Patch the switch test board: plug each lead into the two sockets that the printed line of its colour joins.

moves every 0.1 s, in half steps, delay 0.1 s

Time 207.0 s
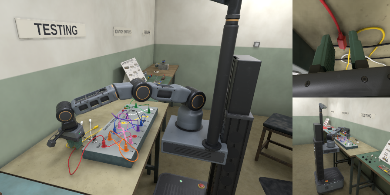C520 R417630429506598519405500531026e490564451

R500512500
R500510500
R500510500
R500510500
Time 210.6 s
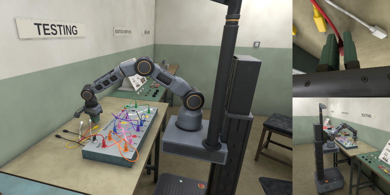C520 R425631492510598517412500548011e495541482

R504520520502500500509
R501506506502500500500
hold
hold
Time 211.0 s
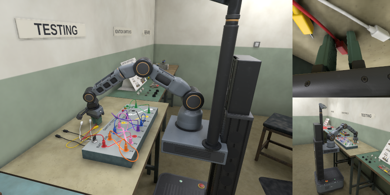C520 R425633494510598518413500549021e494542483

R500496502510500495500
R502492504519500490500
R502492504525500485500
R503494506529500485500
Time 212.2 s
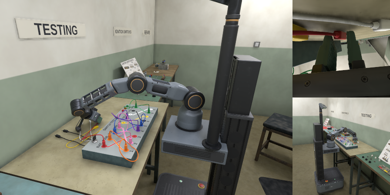C520 R427630497536566566413500549020e486561473

R502502504525500485500
R502504502517500490500
R500504500510500495500
hold
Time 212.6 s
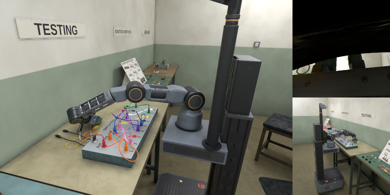C520 R427630497542551575413500549020e484572470

hold
R500500502500500500480
hold
hold
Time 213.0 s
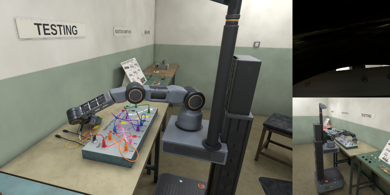C520 R427630497542550576413500549020e484573470

hold
hold
hold
R500496500
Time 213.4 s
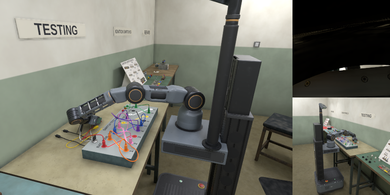C520 R427630498542550576413500549011e484573470

R506470495498502504500
R513442489495506511500
R526434479492512519500
R539440470489516525500
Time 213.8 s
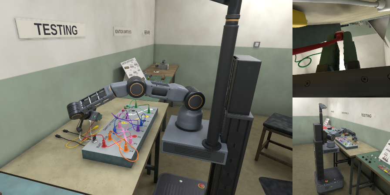C520 R429622496541554573414496551011e485565470

R544448465487518528500
R544454463487520528500
R544460463487522528500
R544462463487520530500
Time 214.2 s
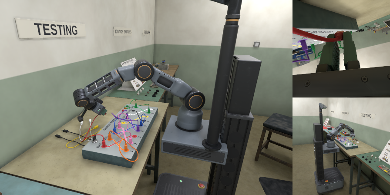C520 R440610487537570561426483565011e497539470

R542462463487520530500
R542464463487520528500
R542464463487520528500
R542464461487520530500
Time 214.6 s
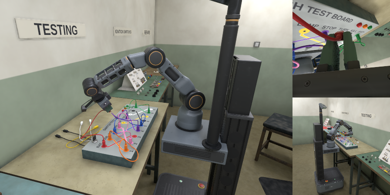C520 R448603480530581550440475576011e507527470

R540468461487518530500
R540472461487518530500
R540478463487520528500
R540484461485520528500
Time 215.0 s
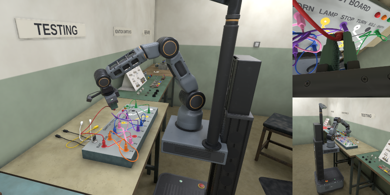C520 R458596471514592537460471587011e526514471

R540490461485518528500
R540494461487520530500
R540494461487520530500
R538494462487518528500
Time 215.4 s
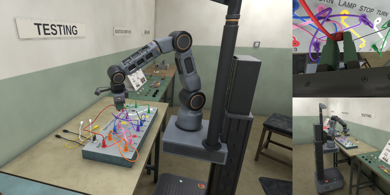C520 R467594462498596526480474594011e541508473

R536494462487518528500
R538496460487520530500
R538496460487520530500
R536496462487518528500
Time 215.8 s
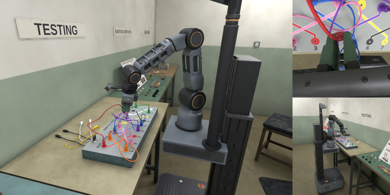C520 R475593453479596519500481598011e554505476

R536504462487518528500
R536514460487520528500
R532532464489518525500
R527548469488514523500
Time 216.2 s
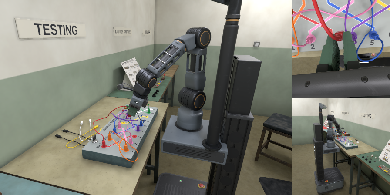C520 R483596445462591515516491598011e561505479

R521560474490512519500
R518562478492512515500
R512556485495508511500
R507542493497504506500
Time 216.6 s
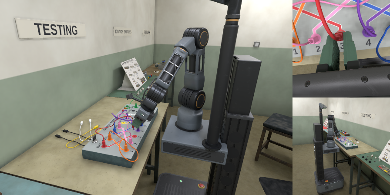C520 R487608441453587513524498597011e557505476

R504522498
hold
hold
hold
hold
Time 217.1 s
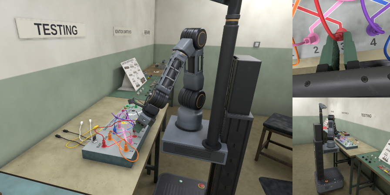C520 R488612440451587513525500597011e553505473

R502502498
R504506498
R502510498
R500510500
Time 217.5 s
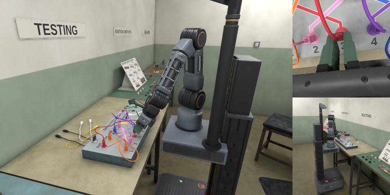C520 R488613440451586513525500597011e553506472

R500510500
R502510500
R502512500
R500512500
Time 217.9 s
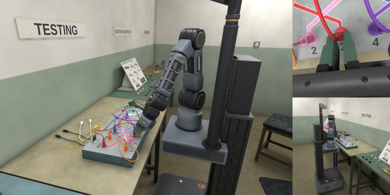C520 R488615440451586513525500597011e551506471

R500512500
R500514500
R500514500
R500516500
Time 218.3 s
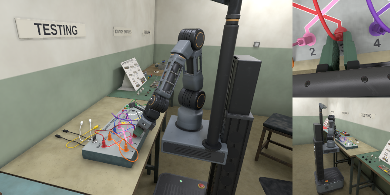C520 R488617440451586513525500597011e550506469

R500520500
R500520500
R500524500
R498500500500500500500
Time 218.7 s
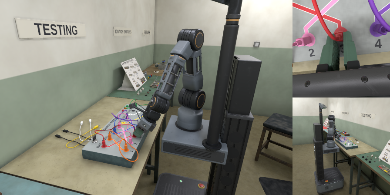C520 R488618440450585513525500597011e549507468

R500500500500500496500
hold
hold
hold
hold
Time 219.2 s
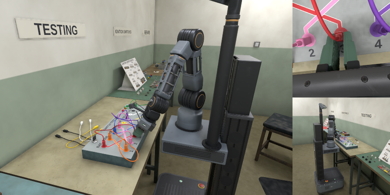C520 R488618440451586513525500597011e549507468

R500500500500500500518
R500500500500500498500
hold
hold
hold
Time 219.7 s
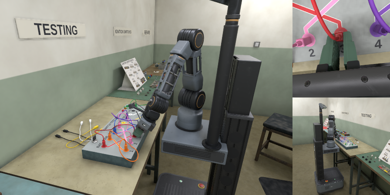C520 R488618440451586513525500597011e549507468

hold
hold
hold
hold
hold
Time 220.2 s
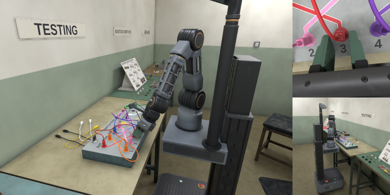C520 R488618440451586513525500597029e549507468

hold
R504474500
R510442499
R512418499502496500500
